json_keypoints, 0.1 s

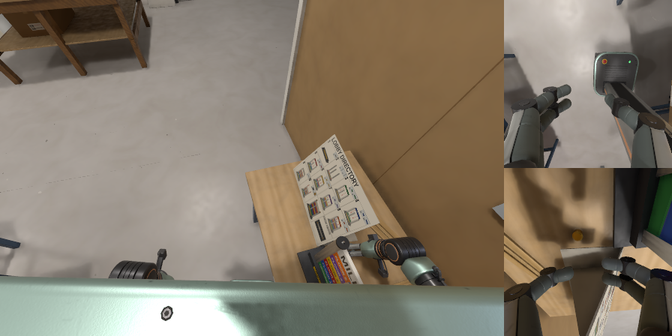R 298 -400 138, 24 4 -97, -16 99 1, 36, tips 0 -27 130, 12 26 131, -12 26 131. L 151 251 241, 0 3 -100, -4 -100 -3, 49, tips 0 34 146, 12 -32 146, -12 -32 146. Base. Camera 120 0 943, 55 1 -83, 2 -100 0
{"right": {"points": [269.3, -405.5, 254.2, 302.5, -427.8, 137.6, 293.4, -372.5, 137.9], "thumb": [0.0, -27.4, 129.6], "index": [11.5, 25.5, 130.8], "middle": [-11.5, 25.9, 130.9]}, "left": {"points": [151.2, 247.6, 361.1, 149.7, 217.0, 240.0, 152.5, 285.9, 242.2], "thumb": [0.0, 33.6, 145.6], "index": [11.5, -32.5, 146.5], "middle": [-11.5, -32.5, 146.5]}, "base": [0.0, 0.0, 0.000]}

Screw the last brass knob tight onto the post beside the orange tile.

{"right": {"points": [277.7, -405.9, 228.0, 317.0, -427.9, 113.3, 307.8, -372.6, 113.2], "index": [11.5, 25.0, 130.7], "middle": [-11.5, 26.0, 130.8]}, "left": {"points": [151.3, 247.6, 361.0, 149.7, 216.6, 240.0, 152.5, 286.1, 242.1], "thumb": [0.0, 33.8, 145.6], "index": [11.5, -32.8, 146.5], "middle": [-11.5, -32.8, 146.5]}, "base": [0.0, -0.1, 0.000]}
